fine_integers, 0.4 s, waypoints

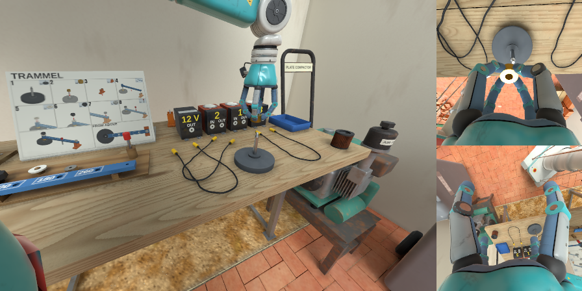R 421 -268 416, 0 0 -100, 0 100 0, 126, tips 0 -73 123, 72 0 123, 0 72 123, -72 0 123. L 541 203 158, 0 0 -100, 98 22 0, 22, tips 0 17 123, 18 0 122, 0 -18 123, -18 0 123. Base. Head 36 28. Camera 150 54 276, 71 52 -47, 59 -81 0
42130,-26794,41556,4,-31400,-23,12610,0,-7256,12321,7238,0,12328,0,7238,12328,-7238,0,12328,54068,20316,15841,-19591,-24549,-34,2210,0,1709,12256,1757,0,12247,0,-1841,12264,-1801,0,12276,0,0,0,6270,4885

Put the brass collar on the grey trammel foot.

42151,-26803,41539,5,-31393,-24,12610,0,-7253,12323,7235,0,12329,0,7235,12329,-7235,0,12329,54710,19552,11400,-19592,-24539,-33,789,0,321,11509,-266,0,11115,0,278,11126,299,0,11136,1,0,-3,6267,4885
